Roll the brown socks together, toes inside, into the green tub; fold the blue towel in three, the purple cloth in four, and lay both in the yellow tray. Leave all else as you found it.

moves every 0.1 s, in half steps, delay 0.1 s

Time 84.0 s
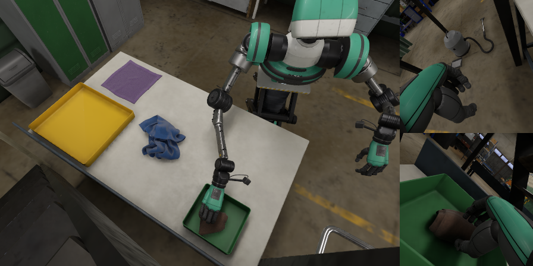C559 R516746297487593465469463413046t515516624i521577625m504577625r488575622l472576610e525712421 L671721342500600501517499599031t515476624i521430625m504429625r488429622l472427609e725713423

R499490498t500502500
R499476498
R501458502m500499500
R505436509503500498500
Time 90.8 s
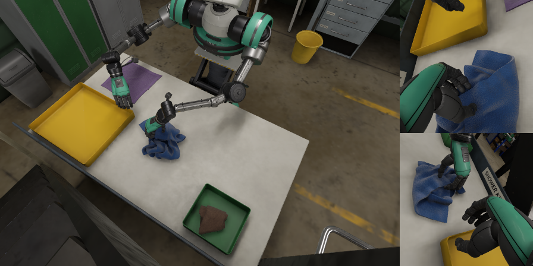C559 R414725429503600492532491406038t515520624i521573625m504574625r487574622l472576609e415707533 L450744396515599499599485495030t515476624i521431625m504430625r488431622l472428609e541707429

L504500500500500496500t501485496i500508498m500504499r500504500l500504500
L504500500499500494500t501486496r500503500l500503500
L505500501499500491500m500504500
L504500500499500491500i500503500m500503500r500502500l500502500
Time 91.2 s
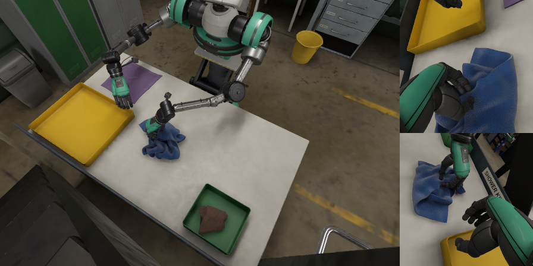C559 R414725429503600492532491406038t515520624i521573625m504574625r487574622l472576609e415707533 L451745396519598499598481496010t516462621i521439624m504434624r488436622l472434609e540706429

L506498499499500491500t500497500i499503500m500503500r500502500l501502500
L504498500499500491500r500502500l501502500
L504500500499500491500t500497500i500503499m500503499r500503500l500503500
L503500501500500493500t500496499i500504499m500503499r500503500l500503500
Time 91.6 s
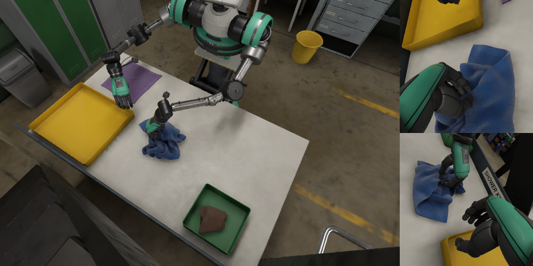C559 R414725429503600492532491406038t515520624i521573625m504574625r487574622l472576609e415707533 L453745396525597499597475496005t516459621i520440624m504437624r488438622l473436609e538704429

L503498501
Lr500502500l500502500
R502500499 L503498501t500496499i500504499m500502500
R503502498 L503494501
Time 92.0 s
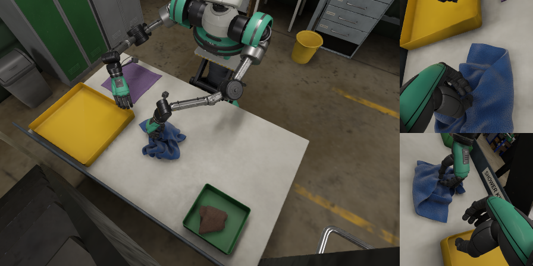C559 R414725429503600492532491406038t515520624i521573625m504574625r487574622l472576609e415707533 L453744396527596499596473496004t516459621i521441624m504438624r488441622l472439609e537703430

R511506496 L504486500t500495499m500503500r500501500l500501500
R520510491 L507474500i500505499
R529518485500496500500 L514466508499498503500r500501500l500501500
R535524481500494500500 L523462515498494508500t501494498i500506498m500503499r500502500l500502500
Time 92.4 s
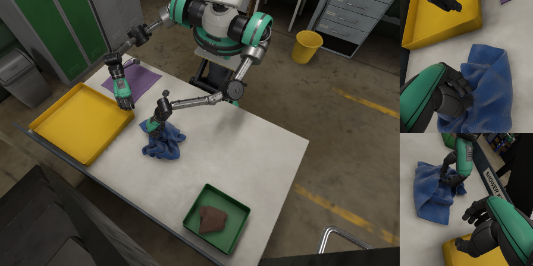C559 R417727427503600492532491406038t515520624i521573625m504574625r487574622l472576609e416708532 L454741396527596499596473496003t516459621i521441624m504440625r488442622l472441609e538702429

R542528477500488500500 L532466523500488516500
R547530474501482502500 L540468532500484523500
R546530472501478502500 L544474539500480528500
R544528476501480502500 L542478540500480528500
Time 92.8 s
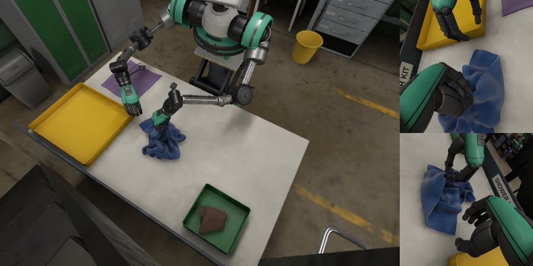C559 R425733422503600493541492409038t515520624i521573625m504574625r487574622l472576609e418710528 L460734402514599499599486505002t516459622i521442624m504440624r488444622l472442609e549709427

R534520482500484500500 L533484532499484522500t500493498
R523514488500490500500 L520490523499490514500
R510506494 L509494511
R503502498500498500500 Li499506498m501503499r500501500l500501500
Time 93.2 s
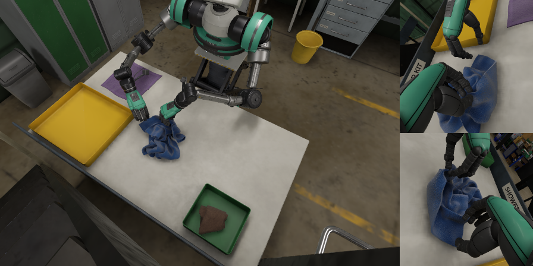C559 R432737419504600493550492414038t515520624i521573625m504574625r487574622l472576609e421712522 L466732408500600499599500515002t516458622i521442624m504440624r488444622l472442609e563718429

hold
hold
hold
R498504501 Lt501493497i500507498
R494532497
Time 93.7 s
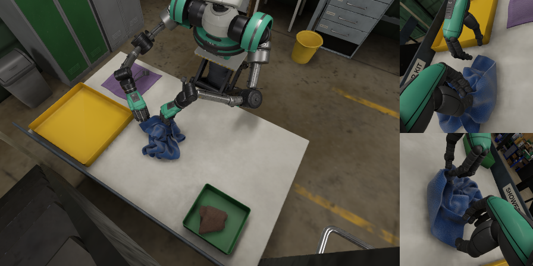C559 R432737419504600493551492414038t515520624i521573625m504574625r487574622l472576609e421712522 L466731408500600500599500515002t515458622i521442624m505441624r488445622l472443609e563718429

R488560491
R487568489
R487558489
R491544493
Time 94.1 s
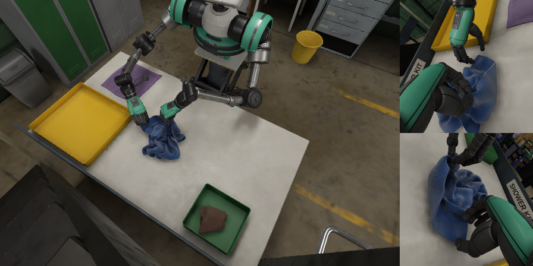C559 R430746417504600493551492414038t515520624i521573625m504574625r487574622l472576609e423714521 L466732408500600500599500514002t516459622i521443624m505441624r488445622l472443609e563718429

R498532497 Lt501492497
R500520500
R501510502 Lm500503499
R500506500
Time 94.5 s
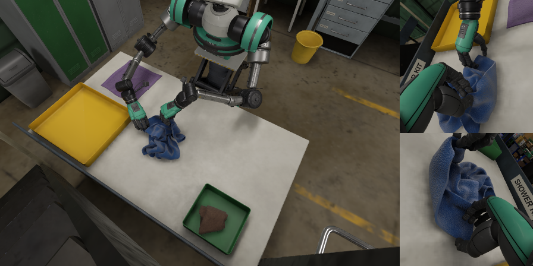C559 R429754416504600493551492414038t515520624i521573625m504574625r487574622l472576609e425716521 L466731408500600500599500514002t516459622i521443624m505441624r488445622l472443609e563718429

R500506500
R500506500 Lr500501500
Rt499502500i500498500m500498500r500497500l500497500 Lm500501500
R502506499499500498500t500503500i500499500m500500501r500495500l500495500
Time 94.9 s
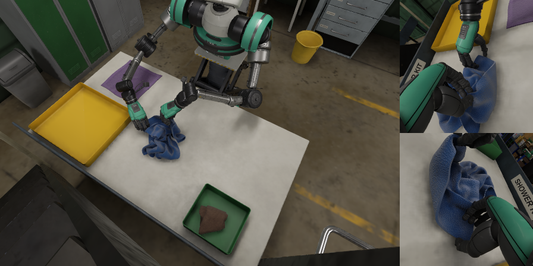C559 R429754416504600493551492414038t516520624i521573625m504574625r487574622l472576609e425716521 L466731408500600500599500514001t516459622i521443624m505443623r488446622l472443609e563718429

R502506496t500509499i500496500m500498500 L500500500
R504506495t501515497i500493499m500497499r500497500l500497500
R504506495496500498500t501516497i500493499m500496499r500498500l500498500 Ll500501500
R504504495t501512498i500493499m500496500r500497500l500497500
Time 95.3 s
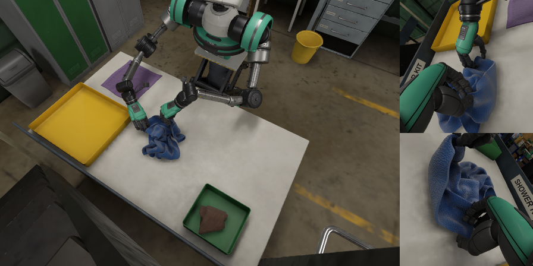C559 R429755415504600493550491414024t516530622i521568625m504570624r487569622l472571609e425717520 L466731408500600500599500514001t516459622i521443624m505443624r488446622l472443609e563718429

R504502495496500498500i500495499m500497500r500497500l500496500
R504504495496500498500t500505499i500495499m500497500r500496500l500496500
R504504495496500498500t500504499i500495499m500497500r500496500l500496500
R504504495495500496500r500496500l500496500
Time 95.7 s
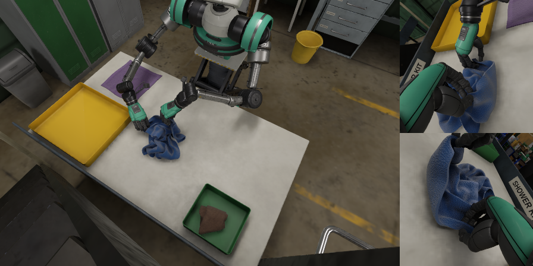C559 R430755414506599489550487414009t517539621i521562624m504565623r487565622l472567609e426717521 L466731408500600500599500514001t516459622i521443624m505443624r488446622l472444609e563718429

R502504496494500497500t500503500i500497500m500498501
R502504496492500495500t500504500i500497500m500498501r500497500l500497500
R502504496492500495500t500504499i500497500
R503504498t500505498i500496499m500498500r500497500l500497500
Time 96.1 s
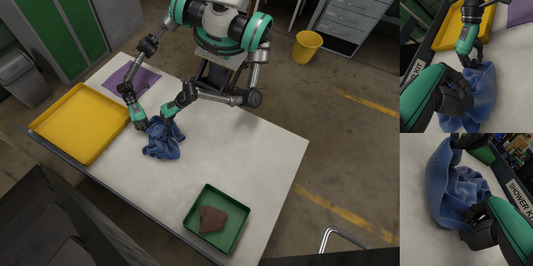C559 R430755413509598484549482415005t516540621i521560624m504561624r487561622l472563609e426719521 L466731408500600500599500514001t516459622i521443624m505443624r488446622l472444609e563718429

Rt500506498i500495499m500498500r500497500
Rl500498500
hold
Ri499495499m500498500l500499500
Rt500507498r500499499
R500502500500500500500l501499500
R498488501499506498500i500494499m500497500r500498500l501498500 L502496496500496504500
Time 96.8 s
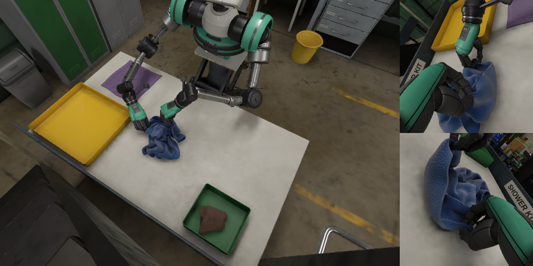C559 R431755413510598483549480415004t516540622i520559625m504560624r487557622l472559609e427719522 L466731408500600500599500514001t516459622i521443624m505443624r488446622l472444609e563718429

R497468502497514499500t501508497i500494498 L503490494499492510500
R492436502495526499500i500494498r500498500 L507482491496484516500
R489408504492536498500t501509497i500494498m500497499l500499500 L509474488494478522500
R488392503489542497500 L512464481494474525500t501492497
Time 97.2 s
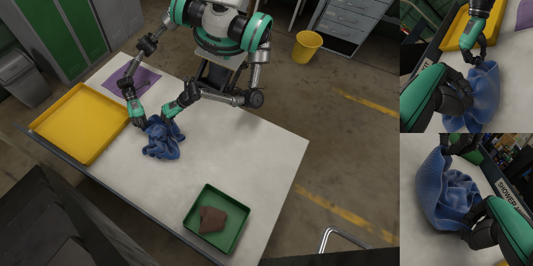C559 R429746413508597479538478410003t515540622i521558625m504559625r487556622l473558609e425719525 L466729406492600498597508522001t516459622i521443624m505443624r488446622l472444609e566720430

R490386499485542498500 L512452474492474526500e533506504
R495386491480538498500i500493498m500496499r500499500l500499500 L513432462488474526500i499507498
R499386487477536500500 L514412452486476527500
R503388482475534501500 L516398444486478527500
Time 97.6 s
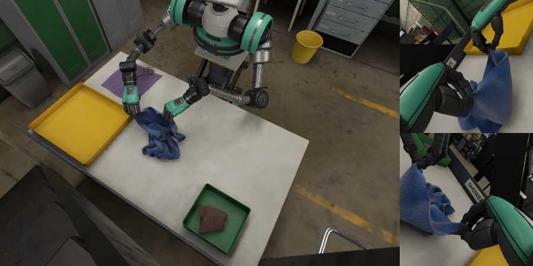C559 R427723412502594466511466407003t515540622i521558625m504559625r487555622l473557609e422716529 L468717400475596488588528538000t515458622i521443625m505444624r488446622l472444609e572721431

R505388481475532501500t502510497r500499500 L516394441485478525500m500501500
R507390480475532501500l500499500 L514392441485478525500
R506388478473532502500 L514392441485478525500t502492498
R504388479474532504500i499492498m501495498r500498500 L512392442483480526500r500501500
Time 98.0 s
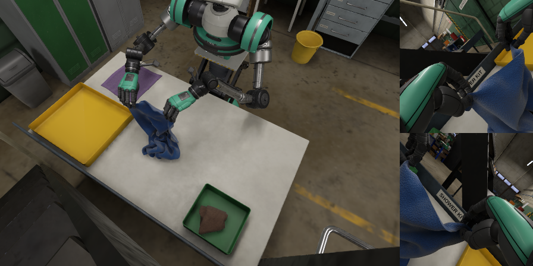C559 R428700408492587451490450414003t515541622i522558625m504560626r487555622l473556609e423716525 L471695387461588473575548546000t515458622i521443625m505444624r488446622l472444609e572718428

R504388479474530504500 L511392444483480526500m500502500
R498386478473524505500t502510497i499492497 L506390448483484526500t502492497i500509497l501501500
R490386476471516506500i499492497m500494498l500499500 L500388453483490526500t502492497r500501500
R482384473472508507500 L494386459481494523500t502491497m500502499
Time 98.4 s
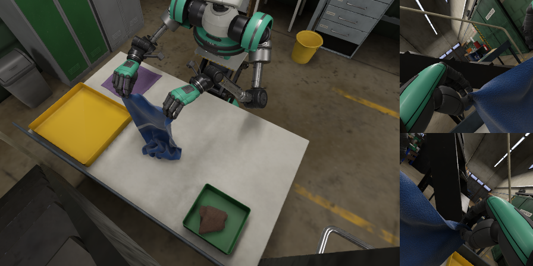C559 R427676403479576438476434428002t514541623i521558626m505560626r487553622l473555609e426713514 L472672375449576458558565548000t515457622i521442625m504444625r488447622l472445609e568713425

R478384474471502510500 L489384465481498523500m500502499l500501500
R475382473471500510500t502510496i500491497r501499500l500499500 L487382466479498524500
R475382473471500510500 L486382464479500524500
R474382471471500510500 L486382464479500524500r500501500
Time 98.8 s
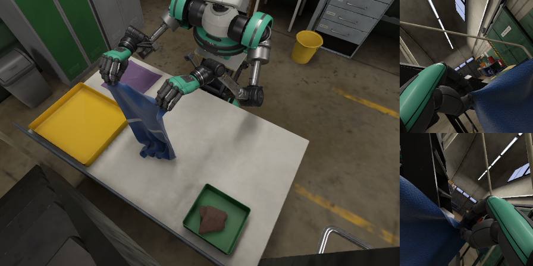C559 R422652397474561425480420443002t514542622i521558626m504560626r487553622l473554609e426705505 L469647368439560448546580539000t515457622i522442626m504445624r488448622l473446609e561705421

R476384472471500510500 L487384466481500523500
R476388472471502510500e502450468 L488390468481498523500
R479396476473502509500e504450472 L489396469482500520500
R483420482479500508500 L490420476486500515500
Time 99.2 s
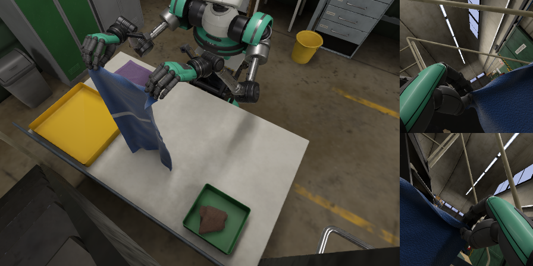C559 R417627390470543415485410460002t515542622i522558626m504560626r488553622l473554609e427695497 L466623360431543442532590528000t515456622i522441626m504445624r488448622l473446609e554694418

R488446488485500506500 L495444484489500513500i498511497
R494474497 L500476493
R497490499 L501490497m500502500l500501500
Lt502491497i499511496r500501500
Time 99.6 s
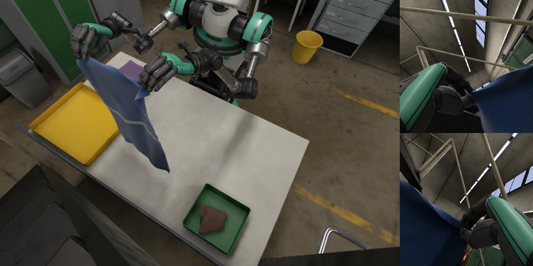C559 R415617388468535412489406467002t515542622i522559626m504560626r488553622l473554609e428688494 L465613357428534440526594522000t515457622i521441626m504445624r488449622l473446609e550687418

hold
Lt502490496i499511496m500502499l500501500
hold
L503500501
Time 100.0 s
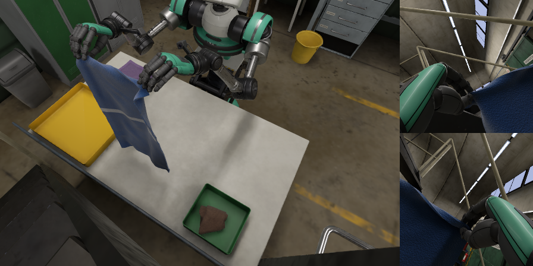C559 R415617388468534412489406468002t515542622i522559626m504560626r488553622l473554609e428688494 L465613357428534439526594522000t515457622i521442626m504446624r488449622l472447609e550687418

hold
hold
hold
hold
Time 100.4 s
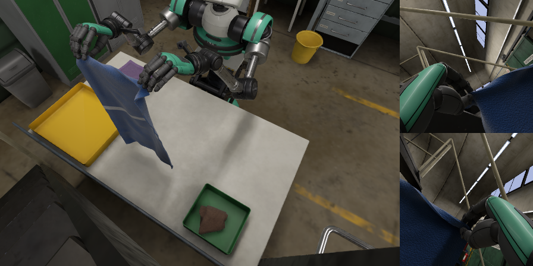C559 R415617388468534412489406468002t515542622i522559626m504559626r488553622l473554609e428688494 L465613357428534439526594522000t515457622i521442626m504446624r488449622l472448609e550687418

hold
hold
hold
hold
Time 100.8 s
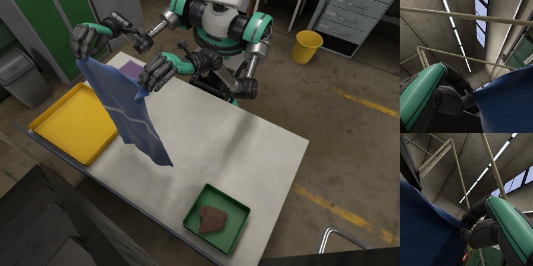C559 R415617388468534412489406468002t515542622i522559626m504559626r488553622l473554609e428688494 L465613357428534439526594522000t515457622i521442626m504446624r488449622l472448609e550687418

hold
hold
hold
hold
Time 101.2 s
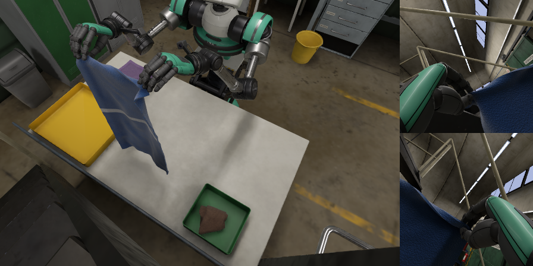C559 R415617388468534412489406468002t515542622i522559626m504559626r488553622l473554609e428688494 L465613357428534439526594522000t515457622i521442626m504446624r488449622l472448609e550687418

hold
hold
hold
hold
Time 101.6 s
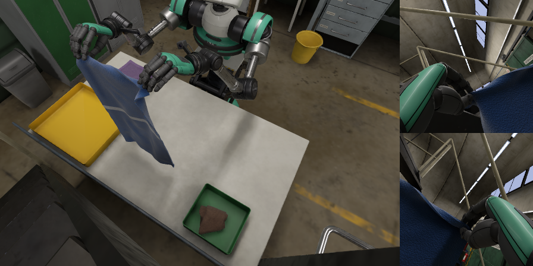C559 R415617388468534412489406468002t515542622i522559626m504559626r488553622l473554609e428688494 L465613357428534439526594522000t515457622i521442626m504446624r488449622l472448609e550687418

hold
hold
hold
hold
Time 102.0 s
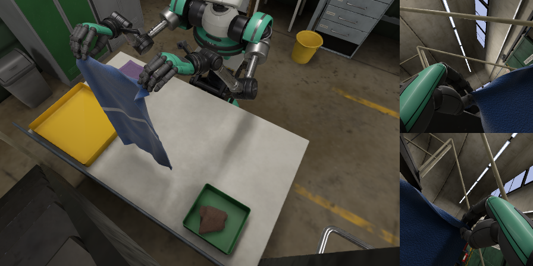C559 R415617388468534412489406468002t515542622i522559626m504559626r488553622l473554609e428688494 L465613357428534439526594522000t515457622i521442626m504446624r488449622l472448609e550687418

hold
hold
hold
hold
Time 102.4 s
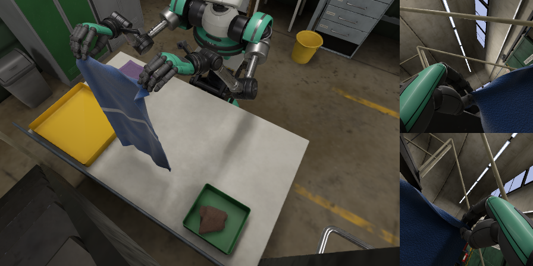C559 R415617388468534412489406468002t515542622i522559626m504559626r488553622l473554609e428688494 L465613357428534439526594522000t515457622i521442626m504446624r488449622l472448609e550687418

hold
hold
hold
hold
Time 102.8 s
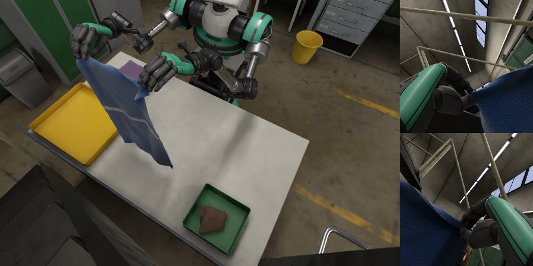C559 R415617388468534412489406468002t515542622i522559626m504559626r488553622l473554609e428688494 L465613357428534439526594522000t515457622i521442626m504446624r488449622l472448609e550687418

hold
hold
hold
R504510511503500498500 L506510510502498496500
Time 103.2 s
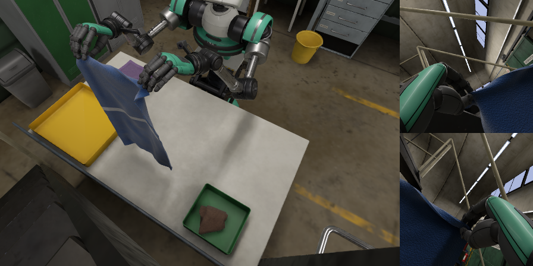C559 R415617388468534412489406468002t515542622i522559626m504559626r488553622l473554609e428688494 L465613357428534439526594522000t515457622i521442626m504446624r488449622l472448609e550687418

R513524522509500495500 L514524524507498491500
R524542541517500493500 L524542541512500486500
R533556555524500490500 L534556557517500481500
R540566564531500489500 L540566567520500474500
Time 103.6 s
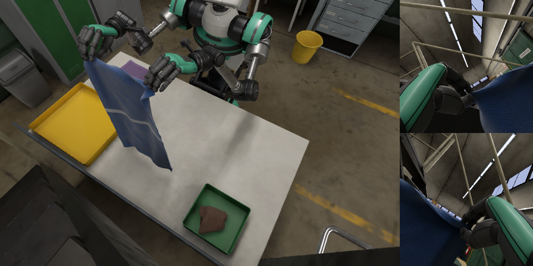C559 R419624393470542415485409460002t515542622i522559626m504559626r488553622l473554609e427691496 L468620363431542441532591528000t515457622i521442626m504446624r488449622l472448609e552690418

R542570568533500490500 L542570571523500472500
R545572571535500489500 L543572572525500471500
R545572571537500488500 L543574572526500469500
R545572571538498487500 L543574572526502469500
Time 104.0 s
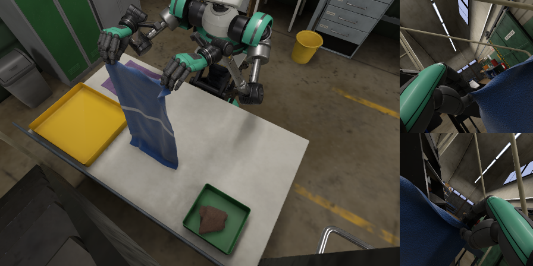C559 R428639407474562426478422442002t515541622i522558626m504559626r488553622l473554609e424697502 L477635377441562449547578541000t515457622i521442626m504446624r488449622l472448609e559697418

R545572571538498487500 L543574572526502469500
R544574570538500487500t502511496 L543574572527500470500e527506498
R544574570538500487500e493508516 L543574572527500470500
R545574571538500487500 L543574572527500468500
